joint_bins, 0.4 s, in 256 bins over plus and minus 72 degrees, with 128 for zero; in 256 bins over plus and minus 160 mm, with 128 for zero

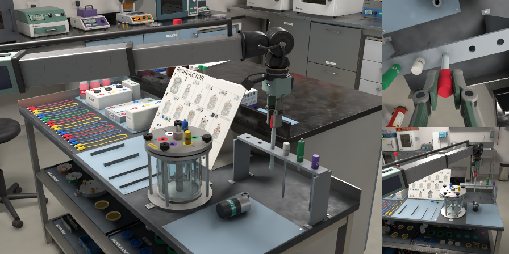R joints 33 95 268 268 0 -95 -20, 883 -540 1028, 0 0 -100, 22 97 0, 17. Torso joints 681. Base. Camera -18 -1361 1501, 55 75 -38, 80 -60 -2

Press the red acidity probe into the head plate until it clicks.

128 136 130 130 128 120 128 1 128 128 128 128
